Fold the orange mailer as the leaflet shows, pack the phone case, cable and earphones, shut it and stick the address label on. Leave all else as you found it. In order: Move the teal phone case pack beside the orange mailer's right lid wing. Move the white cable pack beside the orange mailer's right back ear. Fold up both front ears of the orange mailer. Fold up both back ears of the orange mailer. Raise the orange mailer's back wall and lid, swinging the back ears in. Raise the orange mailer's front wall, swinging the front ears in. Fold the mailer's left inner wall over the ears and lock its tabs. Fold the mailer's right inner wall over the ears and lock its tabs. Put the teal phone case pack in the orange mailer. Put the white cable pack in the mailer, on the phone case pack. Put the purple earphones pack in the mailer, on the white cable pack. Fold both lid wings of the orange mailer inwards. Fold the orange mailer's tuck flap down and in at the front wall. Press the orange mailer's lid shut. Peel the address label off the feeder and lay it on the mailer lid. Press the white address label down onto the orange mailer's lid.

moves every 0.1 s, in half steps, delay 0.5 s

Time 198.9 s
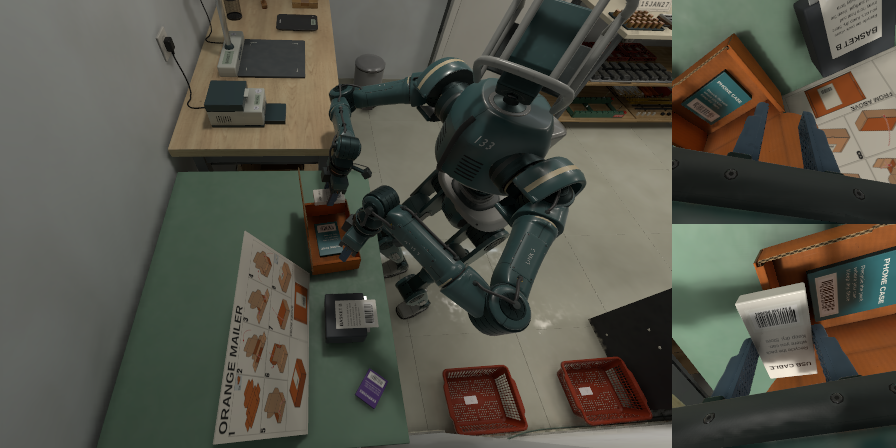C557 R503695398480598498516502401055e512656473 L515675342475597495446482418032e583634294

hold
hold
hold
hold
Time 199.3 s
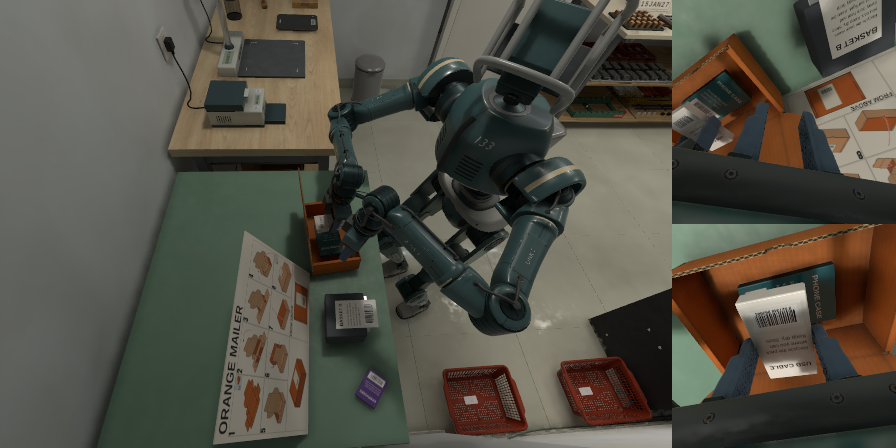C557 R505699379480598497519501402055e513659455 L515675342475597495446482418032e583634294

R501548498
R503592497e515534505
R504588498
R501552498500500500515
R501524498
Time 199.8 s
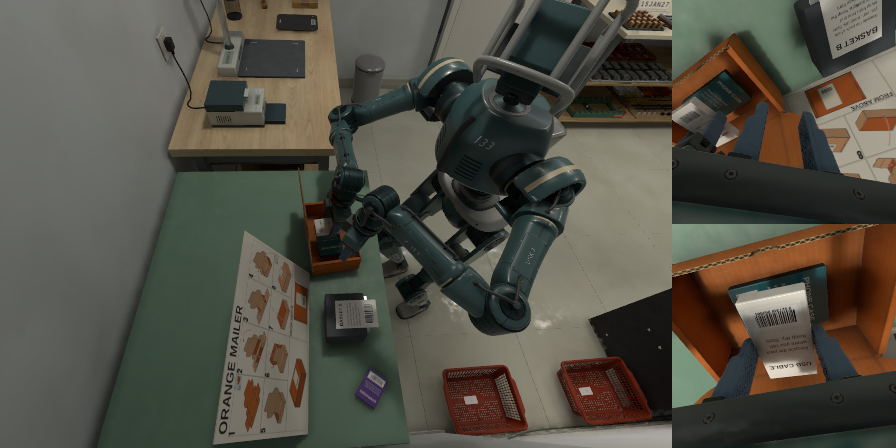C557 R505699379480598496519500402055e513659455 L515675342475597496446482418032e583635294

hold
hold
L501502493500500500540
L510514454501500498540
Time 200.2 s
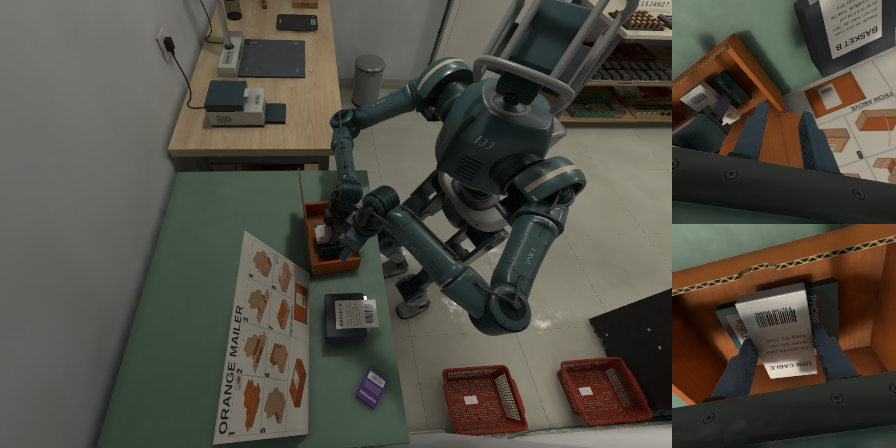C557 R505714378480598497519500402055e516665455 L515675342475597496446482418032e583634294

L520528412505500497540
L524534389507500495540
R500492500 L525534387507500495540
R499452502 L525534390507500495532
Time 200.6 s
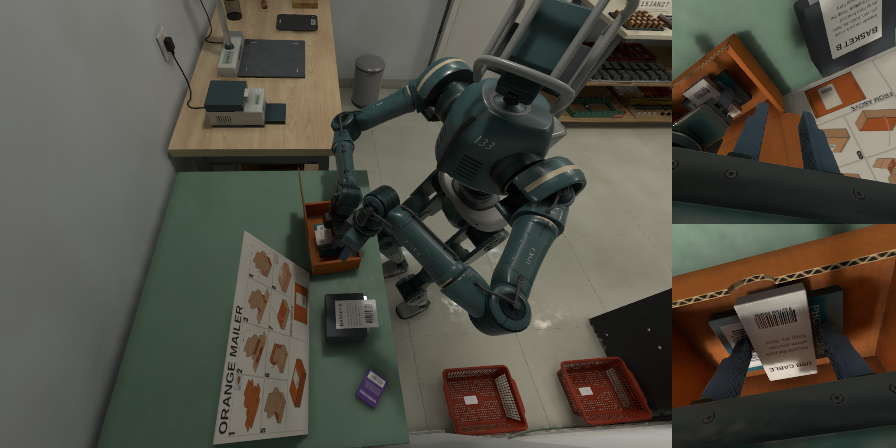C557 R505716378480598497519501402070e516665455 L515675342475597495446482418032e583635293

R499408504500498500496 L527534389507500495500e563500478
R499390520502488501500 L527532389507500495500
R498396543506474502496 L524532389505500494500
R494416571509458505500e475436566 L522534390505498494500
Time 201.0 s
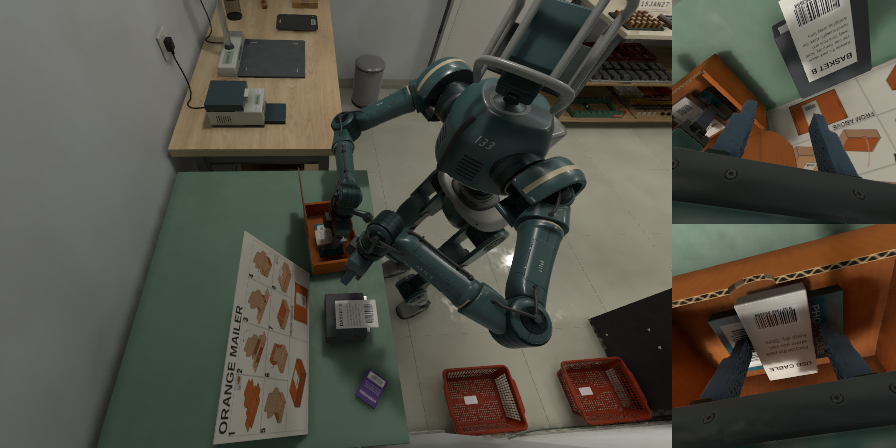C557 R505716378480598497519501402070e516665455 L519681324477597499445486418063e598638286

R495434593512448505496e480428588 L524534389504498495500
R496444604515442505500e492442601 L525536390505500497500
R497446602515440505496e505456599 L524542397505500497500
R494446603515440505500e514458604 L519566422504500495500
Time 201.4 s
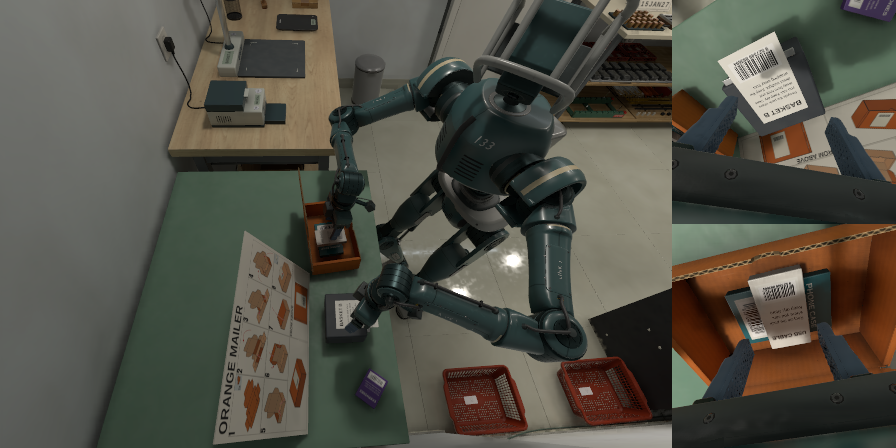C557 R505698381479598496525501403062e512656458 L525688300480598504445492417091e610638282

R494450597513444506496 L510584451
R498468561510464503500 L504562480
R501490524504486501496
R500500503 L498502499
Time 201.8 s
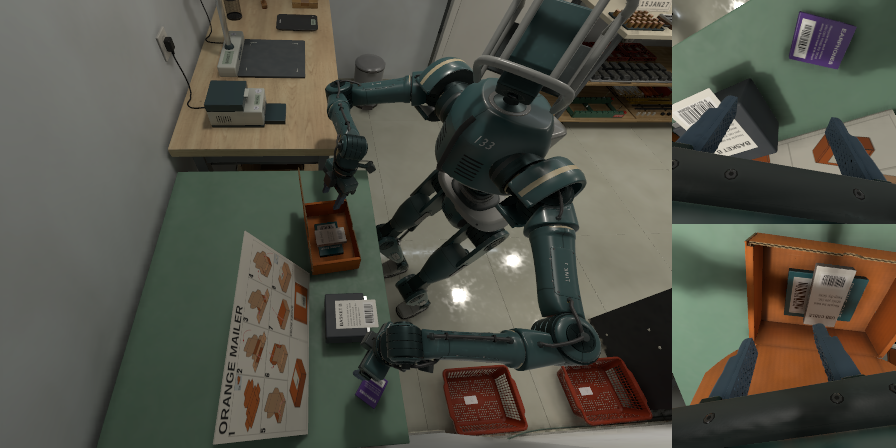C557 R504683400477597496559510420054e510644479 L530695277484598508445498417091e614640282

R498502499500500500496 L500500500500500500500
hold
R500500500500500500496
hold
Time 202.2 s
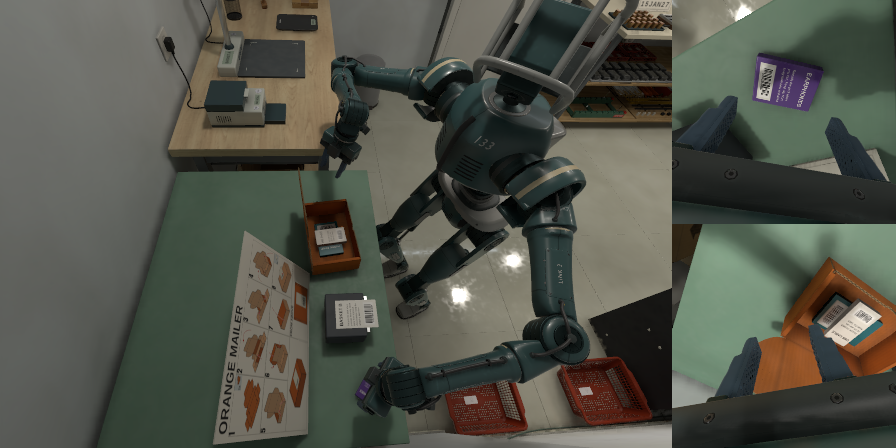C557 R503675416475597495580518443046e513639492 L533708268485598509445500417091e612644282

R500500500500502500496 L500498500
hold
hold
hold
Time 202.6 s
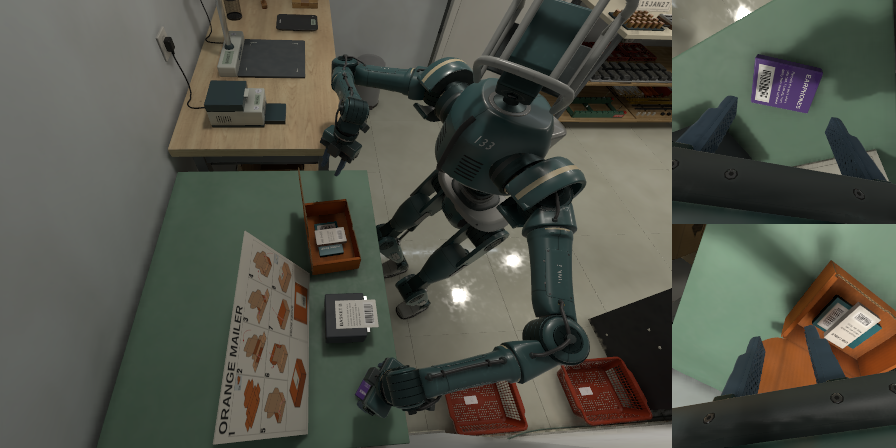C557 R503675416475597495581518444038e513639492 L533708267485598509445500417091e612644282

L506530500500498500496
L511560499
R500500500500500500497 L510564498500498500496
L504546498
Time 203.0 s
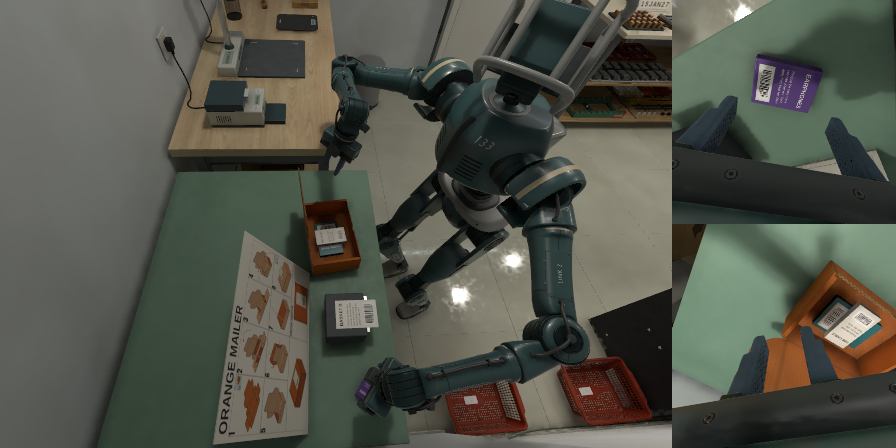C557 R503675416474597495580518443034e513639492 L533708267485598509445500417091e612644282

L500526500500500500496
hold
L500500500500500500496
hold
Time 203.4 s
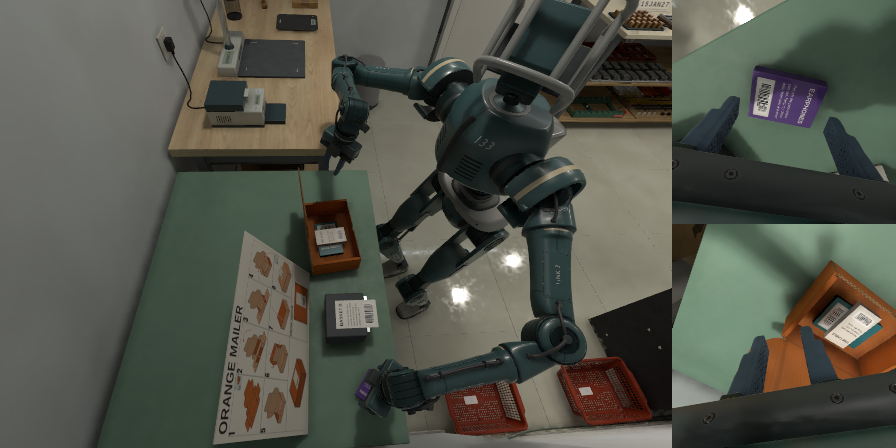C557 R503675416475597495580518443032e513639492 L534717267485598509446500416084e612647283

L500498500500500500496
L500500500
hold
L500492500500500500496
